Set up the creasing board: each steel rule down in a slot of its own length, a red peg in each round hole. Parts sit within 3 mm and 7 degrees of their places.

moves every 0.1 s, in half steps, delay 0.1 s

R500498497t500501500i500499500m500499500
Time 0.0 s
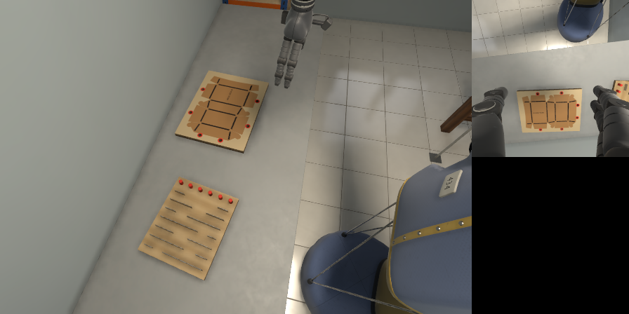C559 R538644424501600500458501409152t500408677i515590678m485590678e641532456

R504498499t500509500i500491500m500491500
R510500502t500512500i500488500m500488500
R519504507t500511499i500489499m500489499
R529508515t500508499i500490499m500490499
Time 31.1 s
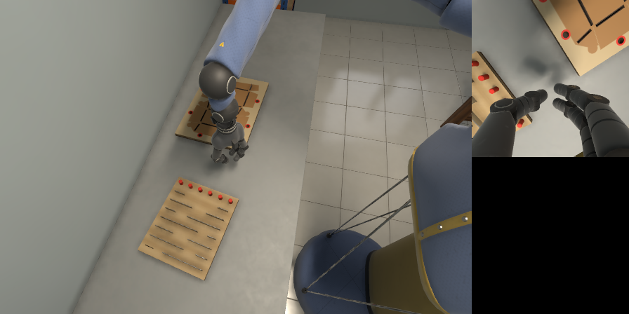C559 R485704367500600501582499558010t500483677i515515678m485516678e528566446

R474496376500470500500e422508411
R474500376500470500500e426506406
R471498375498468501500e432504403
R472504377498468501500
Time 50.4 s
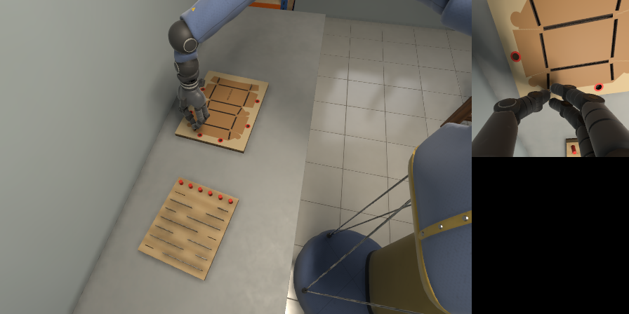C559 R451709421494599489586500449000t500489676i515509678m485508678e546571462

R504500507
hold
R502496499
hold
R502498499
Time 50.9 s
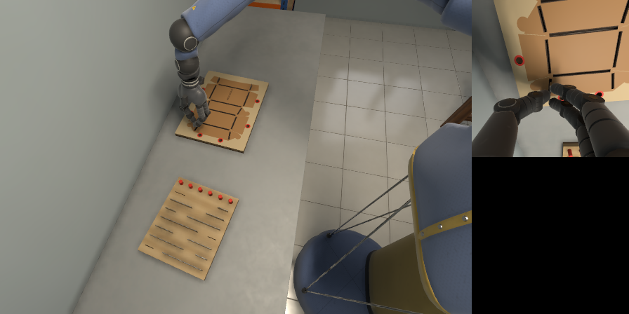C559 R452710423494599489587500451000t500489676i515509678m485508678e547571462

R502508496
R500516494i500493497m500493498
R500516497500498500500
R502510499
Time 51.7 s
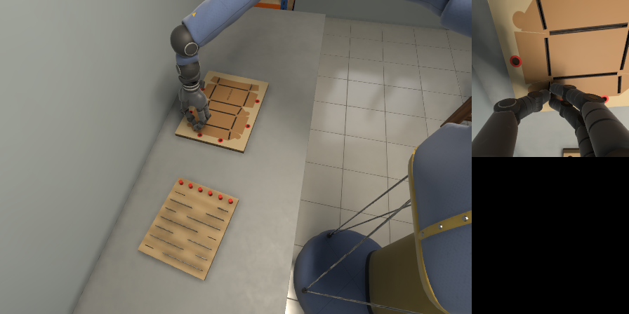C559 R452714423494599489588500452000t500489676i515509677m485508678e546574462

R502502499506500498500
R500504494512500495500
R498506491515500493500
R498506491515500493500
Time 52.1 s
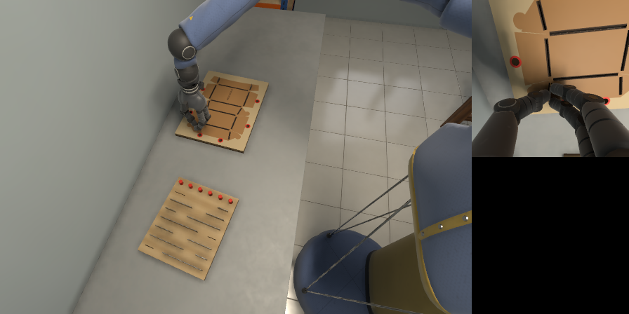C559 R451716422498600496588500452000t500489676i515509677m485508678e541574458

R500502494509500495500
hold
hold
hold
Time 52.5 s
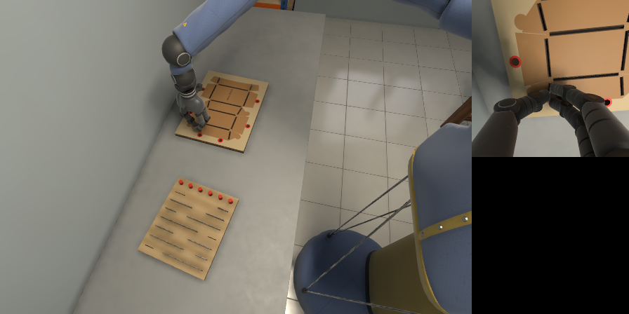C559 R451717422500600499588500452000t500489676i515509677m485508678e538574455

R500496497t500504498i500497498m500496498
R500494497t500501500i500499500m500499500
Rt500499500i500502500m500502500
R502492496t500497500i500503500m500503500
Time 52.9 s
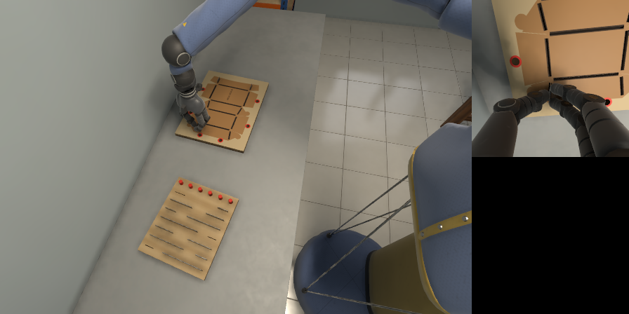C559 R451716422500600500588500452000t500487677i515510678m485509679e538573455

R503488497t500496500i500504500m500504500
R502482499t500495500i500505500m500506500e495490497
R502474499t500498500
R499468496t500499500
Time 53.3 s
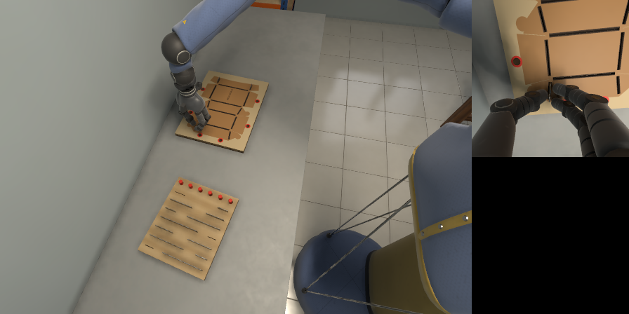C559 R451713422500600500588500452009t500483677i515515677m485515679e539571456

R500466487500496500500
R498466476500488500500
R494470458502478499500i500500501
R488476439502468499500
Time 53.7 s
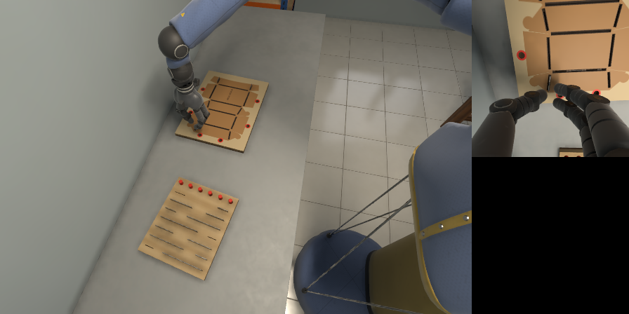C559 R450707417500600500592500460011t500483677i515516678m485516679e537567454

R483484415500456500500
R482490398500446500500e446484449
R481492390500442500500
R480494389501442502500
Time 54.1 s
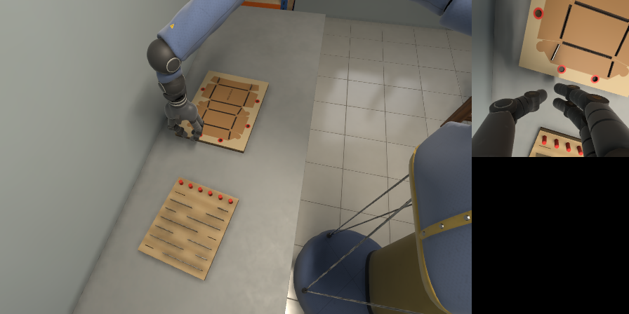C559 R446704396500600500600500499011t500483677i515516678m485516679e526563444

R481498388500442500500
R480496389500442500500
R481498390500442500500e443490420
R481498390500442500500
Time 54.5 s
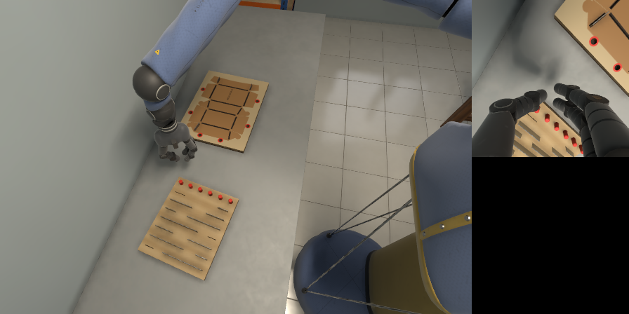C559 R441705371500600500590500543011t500483677i515516678m485516679e513560427

R480500389500442500500
R479502392500444500500
R482512398501446502500
R484518406501450502500
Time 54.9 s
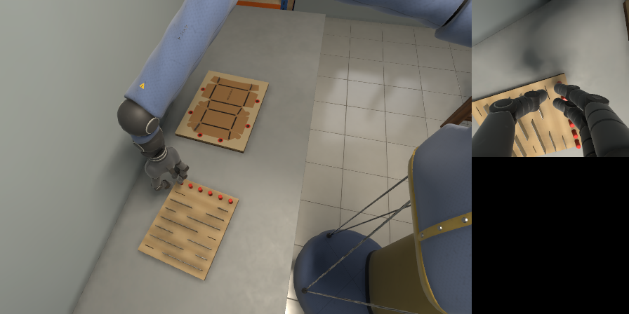C559 R436706348500600500563499577011t500483677i515516678m485516679e503559408

R485520424498460501500e468512428
R491518442498470501500
R495514463498480501500
R499512474500488500500
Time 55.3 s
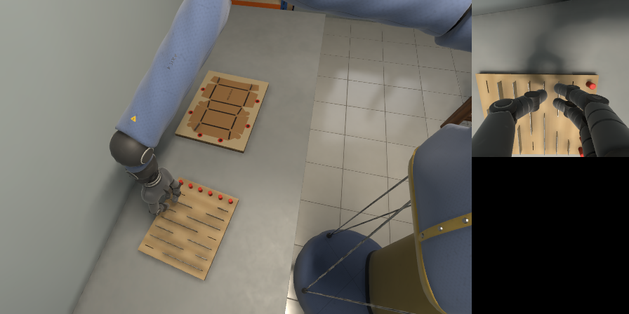C559 R433711334500600500542500591011t500483677i515516678m485516679e497561396

R500504487
hold
hold
R502498499
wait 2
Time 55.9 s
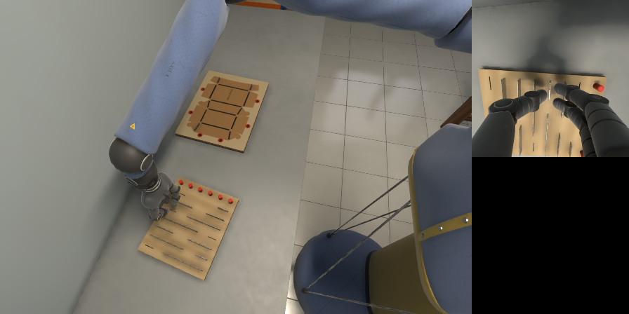C559 R433712333500600500540500591011t500483677i515516678m485516679e497561394

hold
R502498499
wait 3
R503512497
R505524496
R503522495500498500500
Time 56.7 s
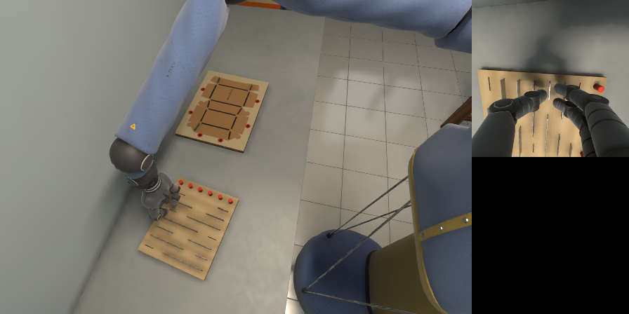C559 R433714333500600500540500591011t500483677i515516678m485516679e496564394

R502514496
R502508499
R502504499
R502502499
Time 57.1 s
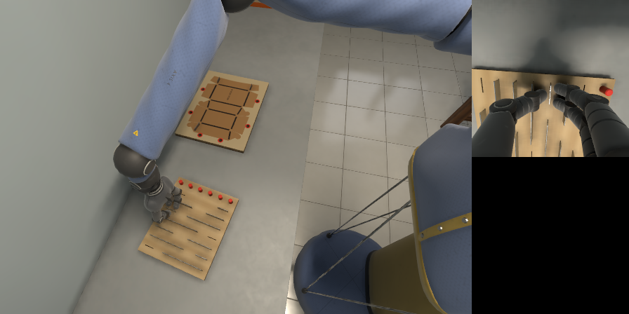C559 R433717333500600500540500592010t500483677i515516678m485516678e496565393

hold
hold
Rt500505500i500494500m500494500
hold
Rt500505500i500494500
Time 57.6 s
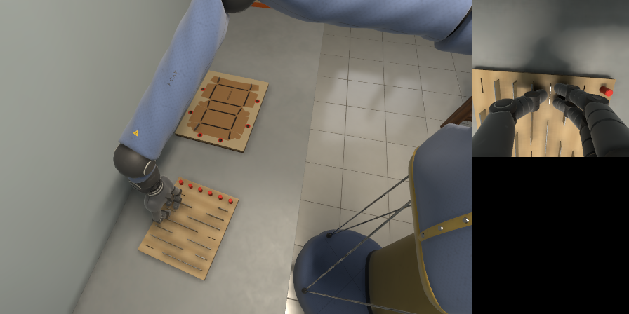C559 R433717333500600500540500592007t500485677i515514679m485515679e496565393

Rt500505500i500494499m500493499
Rt500502499i500498499m500497499
Rt500505498i500496498m500495498
Rt500507496i500493496m500495497
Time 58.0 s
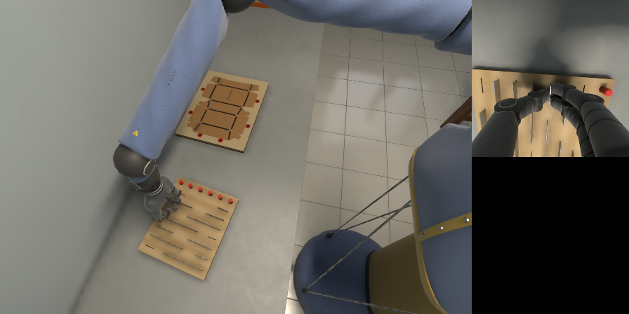C559 R433717332500600500540500592000t500488677i515510678m485510678e496565393

Rt500508496i500492496m500494497
R503498500i500492497m500494498
R503490500t500508497
R502480499
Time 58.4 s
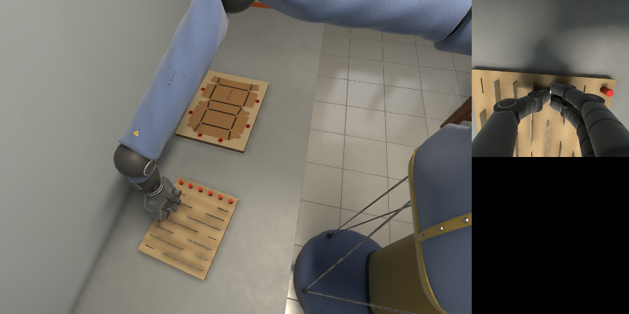C559 R433717333500600500540500592000t500489676i515509678m485509677e496565393

R503472497i500492497
R507466502500502500500
R509464511500506500500
R518468524500514500500
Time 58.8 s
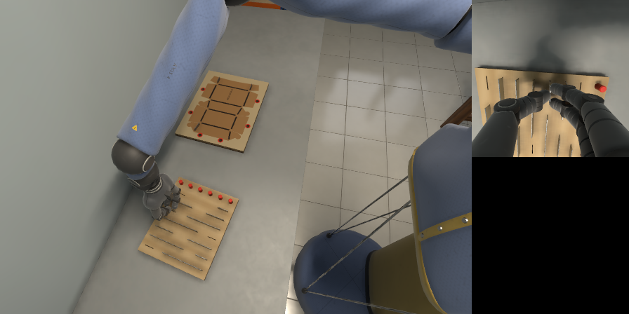C559 R434711333500600500541500591000t500489676i515508678m485509678e498561397

R530476542499522498500
R542482562497530497500
R555486581497540497500e541502586
R563492591497546497500e550502594
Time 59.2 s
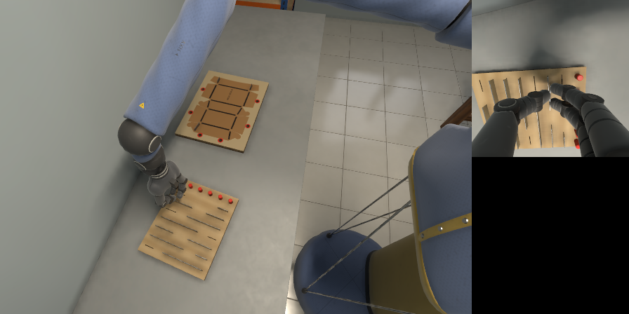C559 R441707345501600499558501581000t500489676i515508678m485509678e505558413

R566496594496546495500
R566498594496546495500
R563496593496548495500
R566498594496548495500
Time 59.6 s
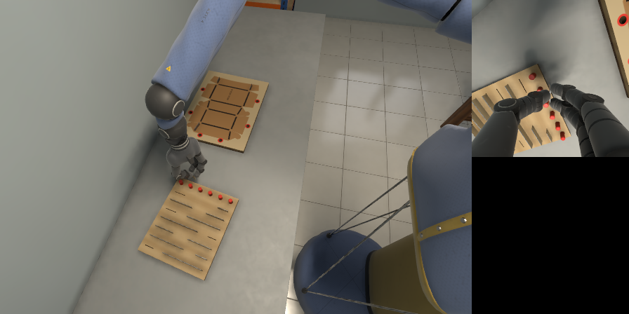C559 R455706366502600495583501555000t500489676i515508678m485509678e520560437

R566498594497546497500e580510589
R564500592496546498500e585510585
R564500592496548498500e592516585
R562504592496546498500e595520579
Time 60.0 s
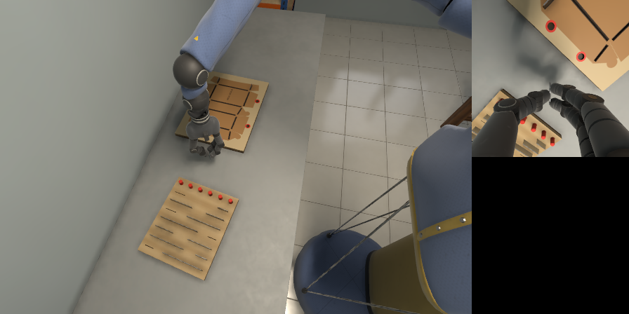C559 R470706388501600491598501521000t500489676i515508678m485509678e541562457

R558508584496542498500e592520569
R549506571496536498500e580516555
R538506554497528500500e562510539
R527506538500520500500e543512526
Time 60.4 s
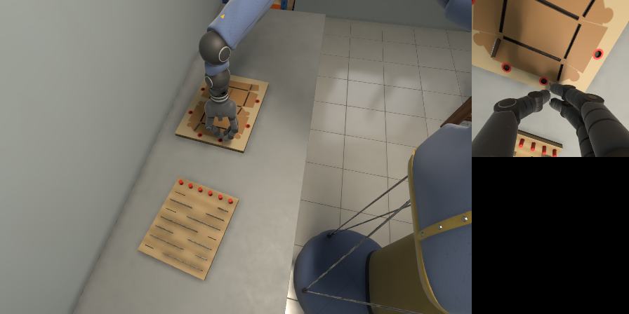C559 R482709406499599488600500491000t500489676i515508678m485509678e559565470

R518506524500512500500e528510518
R512504511500506500500
hold
hold
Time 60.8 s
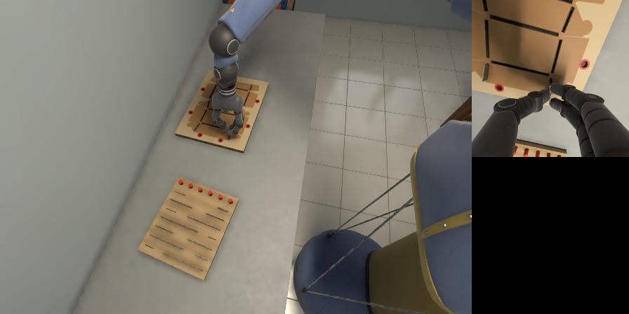C559 R485710411498599488598500482000t500489676i515508678m485509678e563566472

R502496499
hold
R502500499
R500508497
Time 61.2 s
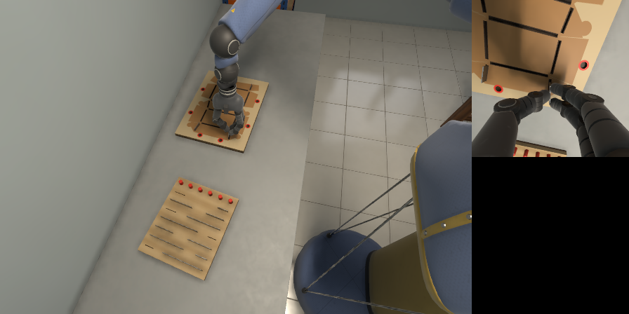C559 R486710411498599488598500482000t500489676i515508678m485509678e563566472

R500514497
R502512499
R502508499
R502504499
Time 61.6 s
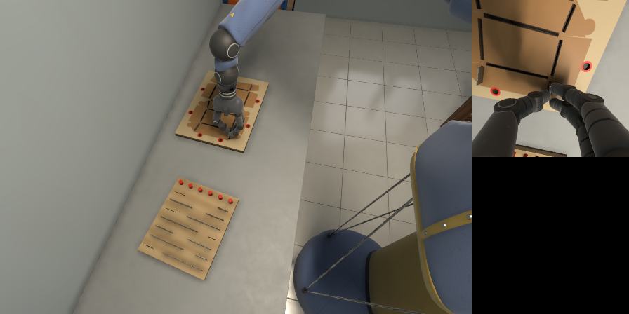C559 R485714411498599488598500482000t500489676i515508678m485509678e562568472

R502500499
R500498500
R502500499504502499500
R502502496510502497500
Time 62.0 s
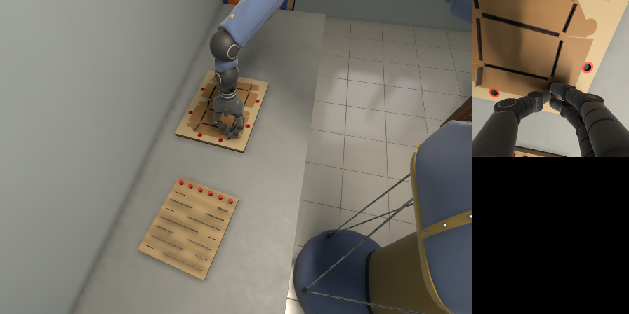C559 R485714411498599489598500482000t500489676i515509678m485509678e561568471

R499506493513500497500
R498508491516500497500
R500504494514500498500
R502500496
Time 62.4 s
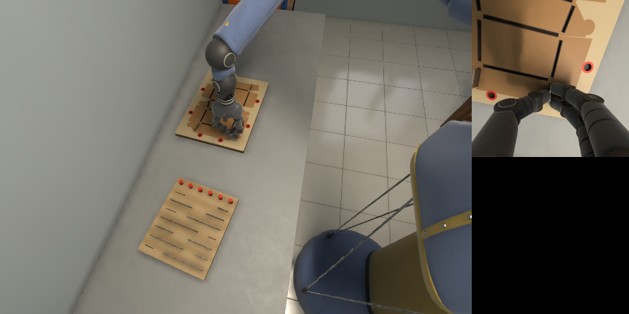C559 R485716410500600499598500482000t500489676i515509678m485509678e554568467

hold
hold
R502496499t500504499i500496499m500497499
Rt500501500i500499500m500501500
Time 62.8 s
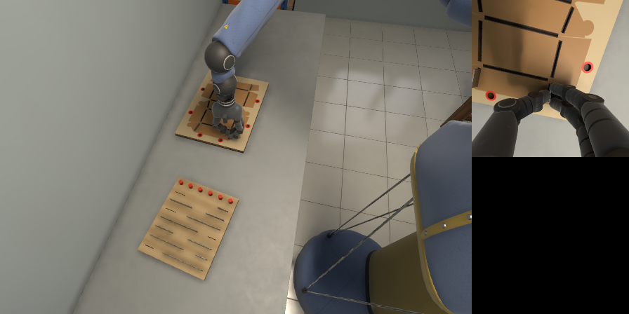C559 R485716410500600500598500482000t500489676i515509678m485509678e553568467

R500494497t500499500i500501500m500502500
R500492497t500497500i500503500m500503500
R503488497t500496499i500504499m500504499
R503482497m500504500
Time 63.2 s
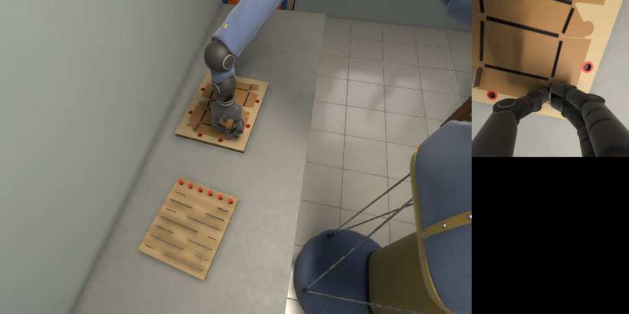C559 R485715410500600500598500482004t500486676i515512678m485512678e554568467

R502474499t500498500i500504500
R500470497t500498500
R501468489500504500500m500501500e499484498
R500466479500512500500
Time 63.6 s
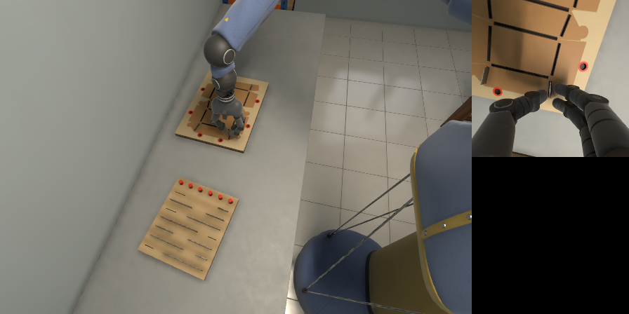C559 R485710410500600500598500480009t500483676i515515678m485515678e555564467

R499468467500520500500i500501500m500501500
R500478453500530500500
R497486434500542500500
R496490417500550500500
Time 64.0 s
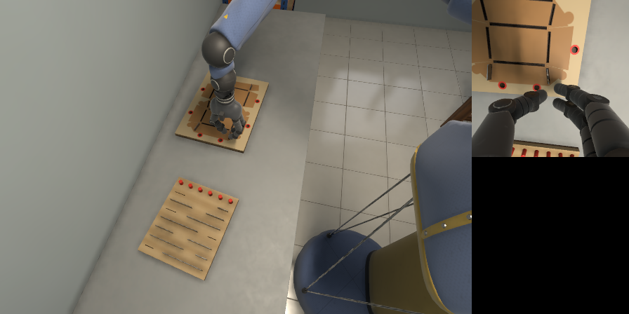C559 R484705400500600500591500458010t500483676i515516678m485516678e551564465

R493494411502554499500t500500501
R495496410500556500500e447514461
R496498412500556500500e448512460
R495496413500556500500
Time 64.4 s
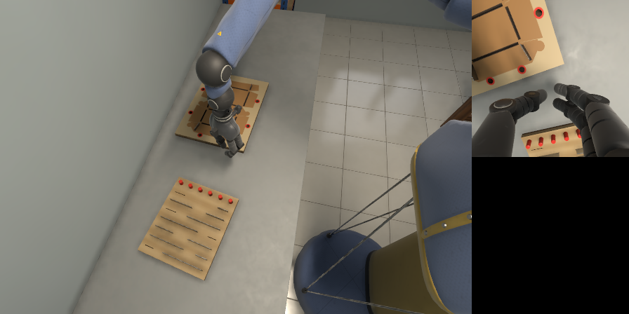C559 R483704380500600501565501424011t500483677i515516678m485516678e539567456

R496498414499556498500
R496496414498556501500
R495498413498556501500e454524452
R495498413500556500500e452520449
